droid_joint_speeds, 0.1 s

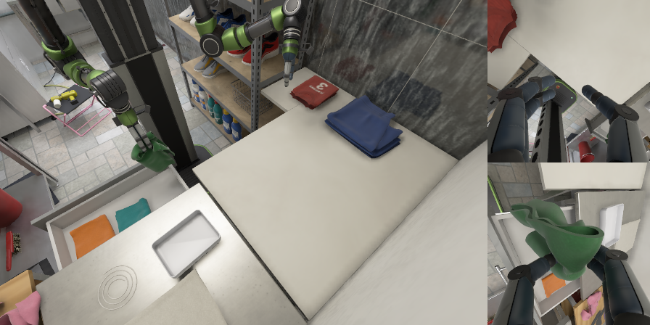R joints -12 -26 132 2 -112 12, 348 -177 1059, 55 0 -83, 83 0 55, 11, tips 0 -13 142, 12 15 146, -12 17 147. L joints 42 8 111 52 -108 108, 459 424 1135, 14 -7 -99, 63 -77 15, 40, tips 0 29 145, 12 -28 147, -12 -28 146. Torso joints 839. Base. Camera 1004 -197 1710, -47 33 -82, 60 80 -2

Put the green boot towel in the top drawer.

[0.31, -0.09, -0.15, -0.05, 0.05, -0.33, 1.00, 0.000, 0.000, 0.000, 0.000, 0.000, 0.000, 0.000, 0.000, 0.000, 0.00, 0.00, 0.00, 0.00, 0.00, 0.00, 0.69, 0.000, 0.000, 0.000, 0.000, 0.000, 0.000, 0.000, 0.000, 0.000, 0.000, 0.000, 0.000, 0.00]
